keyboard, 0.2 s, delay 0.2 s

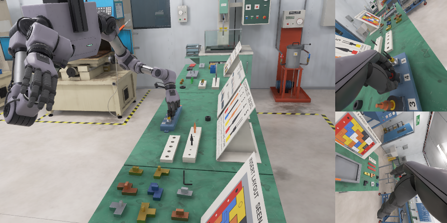R -349 222 646, -28 82 -50, 69 -19 -70, 96, tips 15 -12 123, 26 105 124, 5 106 125, -16 106 122, -40 102 103. L -16 599 1450, 1 100 0, -13 0 99, 26, tips 15 -28 124, 23 -69 125, 5 -68 125, -11 -40 62, -27 -37 55. Base. Camera 666, -2 38 93, 100 6 0

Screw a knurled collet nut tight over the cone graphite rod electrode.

L> q22 z3 thumb 0 2 0 index 0 -2 0 middle 0 -1 0
